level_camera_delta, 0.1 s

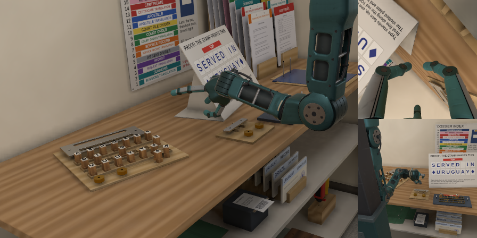R 47 435 1330, -45 62 65, -58 35 -74, 90, tips 0 -23 152, 20 12 153, -98 57 135. Base. Camera 519, -3 34 94, 100 8 0

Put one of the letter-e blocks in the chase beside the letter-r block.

R443501468486482487501t500500500i500500500m499500499 B500500500
